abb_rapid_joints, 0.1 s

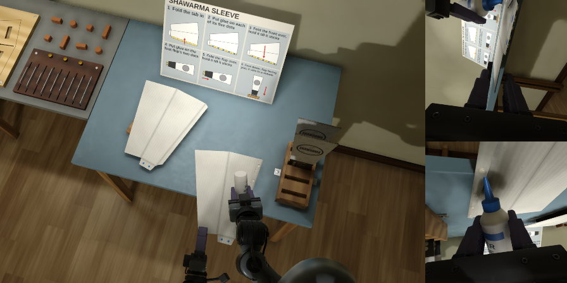R joints 2 -1 -45 97 47 -50 -8, 501 -14 837, 72 4 -69, -6 100 0, 39. L joints -13 20 -54 83 51 20 113, 389 111 781, 99 -17 0, 1 0 -100, 26. Torso joints 458. Base. Camera 206 81 2091, 35 -1 -94, -3 -100 0
T_ROB_R: MoveAbsJ [1.6,-0.8,-44.8,96.8,47.4,-50.3,-8.1], vmax, fine, tool0;
T_ROB_R: g_MoveTo 38.7;
T_ROB_L: MoveAbsJ [-13.2,19.6,-54.0,82.8,51.0,20.4,113.3], vmax, fine, tool0;
T_ROB_L: g_MoveTo 25.6;
Set_torso [457.8];
Set_base [0.0,0.0,0.0];

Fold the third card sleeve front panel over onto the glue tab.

T_ROB_R: MoveAbsJ [-0.8,-1.0,-49.5,99.2,54.6,-48.9,-11.7], vmax, fine, tool0;
T_ROB_R: g_MoveTo 1.0;
Set_base [-0.1,0.0,0.0];
